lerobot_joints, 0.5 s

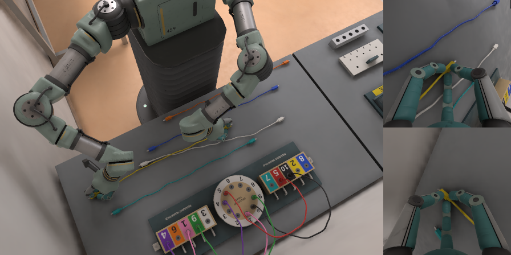R joints 93 63 -121 103 89 -107 -9, 440 -540 836, 2 -61 -79, -2 79 -62, 12, tips 0 -16 147, 13 5 145, -12 5 145. L joints 89 -14 -119 73 139 -126 40, 444 3 835, 0 62 -79, -2 79 62, 12, tips 0 16 147, 12 -5 145, -12 -5 145. Torso joints 342. Base. Camera 716 -299 1868, -30 17 -94, 48 88 0
{"right_j1.pos": 92.8, "right_j2.pos": 63.0, "right_j3.pos": -121.5, "right_j4.pos": 103.1, "right_j5.pos": 89.3, "right_j6.pos": -106.6, "right_j7.pos": -8.5, "right_grip.pos": 9, "right_thumb_x.pos": 0.0, "right_thumb_y.pos": -15.5, "right_thumb_z.pos": 146.9, "right_index_x.pos": 12.6, "right_index_y.pos": 5.0, "right_index_z.pos": 145.4, "right_middle_x.pos": -12.5, "right_middle_y.pos": 5.3, "right_middle_z.pos": 145.3, "left_j1.pos": 89.2, "left_j2.pos": -13.9, "left_j3.pos": -118.6, "left_j4.pos": 72.5, "left_j5.pos": 139.3, "left_j6.pos": -125.5, "left_j7.pos": 40.2, "left_grip.pos": 8, "left_thumb_x.pos": 0.0, "left_thumb_y.pos": 15.7, "left_thumb_z.pos": 146.8, "left_index_x.pos": 12.1, "left_index_y.pos": -5.0, "left_index_z.pos": 145.2, "left_middle_x.pos": -12.0, "left_middle_y.pos": -5.1, "left_middle_z.pos": 145.2, "t1.pos": 341.5, "forward.pos": 0.0, "left.pos": 0.0, "turn_left.pos": 0.0}

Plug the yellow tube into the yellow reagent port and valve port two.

{"right_j1.pos": 92.5, "right_j2.pos": 63.0, "right_j3.pos": -121.5, "right_j4.pos": 102.9, "right_j5.pos": 89.1, "right_j6.pos": -106.1, "right_j7.pos": -8.8, "right_grip.pos": 14, "right_thumb_x.pos": 0.0, "right_thumb_y.pos": -15.7, "right_thumb_z.pos": 146.9, "right_index_x.pos": 14.6, "right_index_y.pos": 11.6, "right_index_z.pos": 148.0, "right_middle_x.pos": -14.3, "right_middle_y.pos": 11.5, "right_middle_z.pos": 148.6, "left_j1.pos": 88.9, "left_j2.pos": -13.9, "left_j3.pos": -118.8, "left_j4.pos": 72.4, "left_j5.pos": 139.1, "left_j6.pos": -125.5, "left_j7.pos": 40.1, "left_grip.pos": 0, "left_thumb_x.pos": 0.0, "left_thumb_y.pos": 15.6, "left_thumb_z.pos": 146.8, "left_index_x.pos": -5.5, "left_index_y.pos": 3.2, "left_index_z.pos": 134.2, "left_middle_x.pos": 6.3, "left_middle_y.pos": 3.7, "left_middle_z.pos": 133.2, "t1.pos": 341.2, "forward.pos": 0.0, "left.pos": 0.0, "turn_left.pos": 0.0}
